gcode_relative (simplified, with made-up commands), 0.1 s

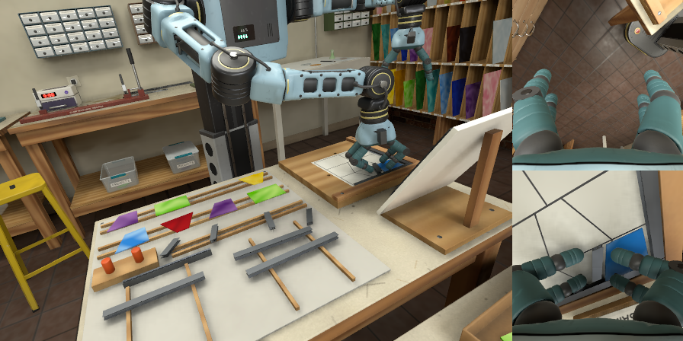R 487 50 866, 7 7 -100, 63 77 10, 28, tips 19 -22 109, 19 22 109, -19 23 109, -19 -22 109. L 396 337 1040, 0 0 -100, -86 -51 0, 112, tips 19 66 131, 19 -66 131, -19 -66 131, -19 66 131. Base. Camera 818 -554 1211, -74 52 -43, 62 77 -13

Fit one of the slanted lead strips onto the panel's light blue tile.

T1 G91 G1 X1.7 Y2.6 Z0.3 A1.2 B-1.1 C0.0 S27.7
